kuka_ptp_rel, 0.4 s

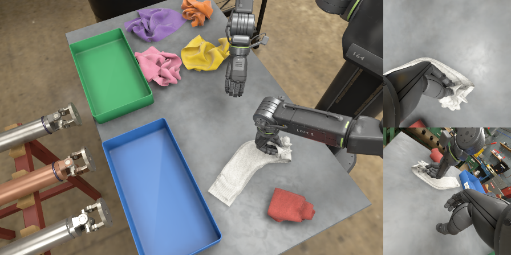R joints 105 101 -120 136 79 -45 -2, 358 -300 922, 0 0 -100, 79 62 0, 40, tips 13 13 104, 17 66 105, 4 66 106, -10 66 102, -23 68 92. L joints 88 -11 -113 70 100 -78 16, 404 -88 852, -35 65 -68, -31 60 73, 0, tips 11 -30 106, 21 -40 105, 3 -44 105, -11 -38 102, -23 -40 92. Torso joints 709. Base. Camera 853 3 1679, -32 -36 -88, -70 71 -3

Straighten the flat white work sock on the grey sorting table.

R: PTP_REL {A1 0.06, A2 0.05, A3 0.13, A4 0.07, A5 0.11, A6 -0.16, A7 0.00}
L: PTP_REL {A1 -0.54, A2 -0.16, A3 0.84, A4 -0.61, A5 -0.93, A6 -0.75, A7 -0.07}
L: GRIP(0.2)
L: SET_thumb({thumb_x 0.0, thumb_y 1.5, thumb_z 0.4})
L: SET_index({index_x 0.1, index_y -1.5, index_z 0.1})
L: SET_ring({ring_x 0.0, ring_y -0.9, ring_z 0.0})
L: SET_little({little_x 0.0, little_y -1.0, little_z 0.0})
